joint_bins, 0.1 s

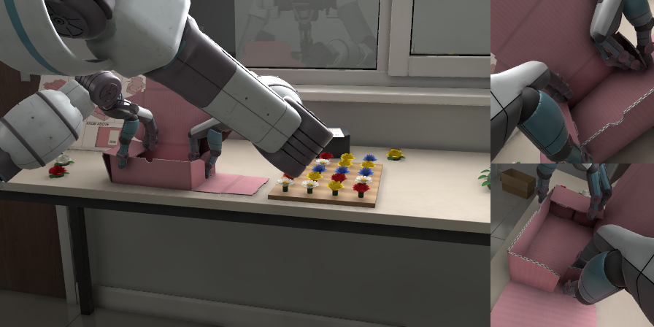R joints 77 27 -47 71 86 -78 -48, 775 -86 773, -20 6 -98, 20 98 2, 0, tips 24 49 153, 29 66 156, 6 65 152. L joints 50 16 -30 112 1 -84 21, 733 84 825, 18 15 -97, -97 16 -15, 104, tips 23 6 153, 30 -118 154, 8 -118 151. Torso joints 433. Base. Camera -550 -611 1199, 92 28 -28, 29 -96 -2

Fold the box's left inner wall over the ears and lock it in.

128 128 128 128 128 128 128 0 128 128 128 128 128 128 128 128 128 125 128 132 131 131 133 131 195 128 128 128 128 128 128 128 128 128 128 128 128 128
